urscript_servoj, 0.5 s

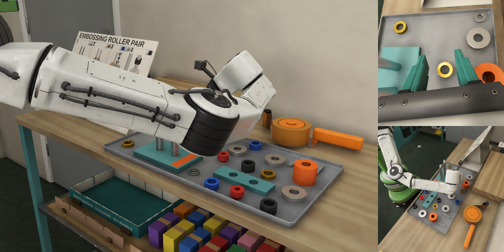R joints 35 67 -81 65 -70 82 -85, 861 155 75, -25 66 -71, 94 35 0, 47. Torso joints 405. Camera 248 -585 432, 60 71 -37, 76 -64 0
servoj([0.6036, 1.1677, -1.4158, 1.1374, -1.2149, 1.4378, -1.4823])
rq_move(128)
set_torso([0.405])

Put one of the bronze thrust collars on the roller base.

servoj([0.5905, 1.1092, -1.4438, 1.0688, -1.2407, 1.4063, -1.5639])
